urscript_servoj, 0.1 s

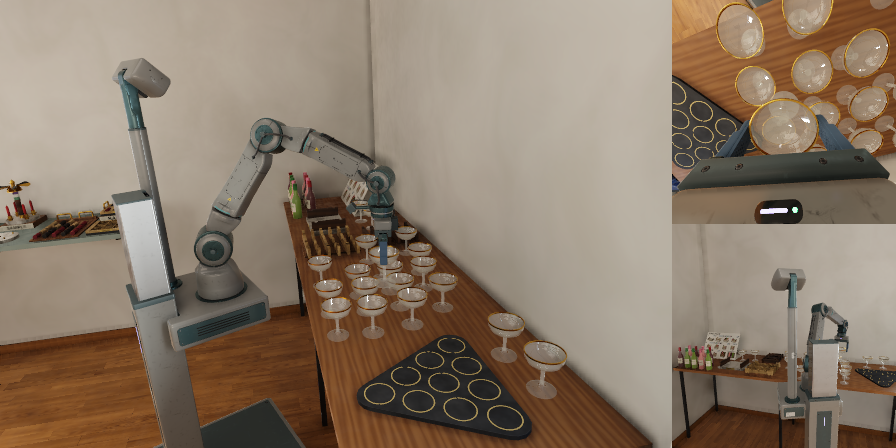R joints 20 28 -29 92 15 63 -18, 460 -341 228, 0 1 -100, 57 82 1, 89. Torso joints 509. Base. Camera -259 -1317 729, 48 82 -31, 85 -52 -6
servoj([0.3481, 0.4941, -0.4985, 1.6142, 0.2655, 1.1035, -0.3137])
rq_move(50)
set_torso([0.509])
set_base([0.000, 0.000, 0.0000])

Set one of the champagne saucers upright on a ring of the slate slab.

servoj([0.4503, 0.5562, -0.5170, 1.5230, 0.2912, 1.1410, -0.3350])
rq_move(68)
set_base([0.000, 0.000, -0.0005])
